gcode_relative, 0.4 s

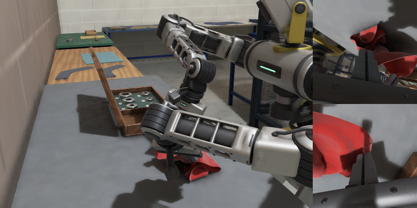R 401 -20 89, 36 -17 -92, 71 -58 39, 2. L 388 117 82, -54 -45 -72, 73 -68 -12, 2. Base. Camera 639 755 470, -23 -91 -34, -97 25 -2

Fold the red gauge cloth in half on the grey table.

T1 G91 G1 X32.7 Y-30.4 Z69.8 A6.9 B0.2 C-9.6 S0.2
T2 G91 G1 X33.3 Y-1.7 Z72.5 A14.0 B-11.5 C13.3 S2.5
